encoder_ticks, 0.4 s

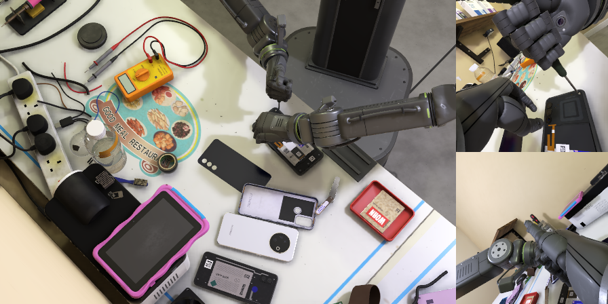R joints -2 42 -52 115 71 32 38, 393 -44 143, 35 93 12, 92 -37 16, 0, tips 59 78 67, 19 36 49, 5 34 43, -10 33 39, -23 30 41. L joints 66 18 -98 82 102 -30 -44, 456 -99 38, 0 -21 -98, 0 98 -21, 6, tips 12 -26 105, 13 -52 105, 5 -37 62, -8 -34 56, -18 -33 50. Torso joints 718. Base. Camera 1045 66 1380, -36 -16 -92, -34 94 -3
2020,2524,1456,3361,2853,2414,2482,0,59,78,67,19,36,49,5,34,43,-10,33,39,-23,30,41,2798,2255,931,2980,3211,1712,1544,6,12,-26,105,13,-52,105,5,-37,62,-8,-34,56,-18,-33,50,718,0,0,2048

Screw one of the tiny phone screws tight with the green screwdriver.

2568,2650,963,3164,2241,2627,3363,0,54,81,67,19,37,47,5,37,44,-10,35,39,-24,31,40,2799,2255,930,2983,3210,1713,1546,6,12,-26,104,13,-53,105,5,-37,63,-8,-34,56,-18,-33,50,717,0,0,2048
